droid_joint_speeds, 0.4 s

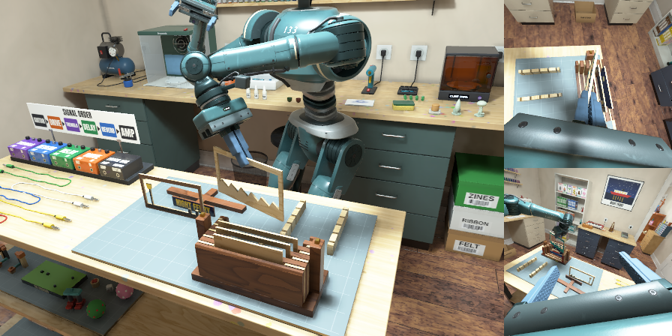R joints 55 37 -3 139 -99 83 -4, 375 -115 1302, 58 78 -23, 79 -46 41, 110. L joints 109 49 -114 80 -101 109 133, 494 445 1074, -18 55 -82, 95 31 0, 3. Torso joints 434. Base. Camera 787 1057 1402, -40 -79 -46, -88 48 -6

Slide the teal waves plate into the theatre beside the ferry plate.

[0.00, 0.00, 0.00, 0.00, 0.00, 0.00, 0.00, 0.00, -0.12, -0.10, 0.01, -0.67, 0.10, 0.12, 0.10, 1.00, 0.000, 0.000, 0.000, 0.000]
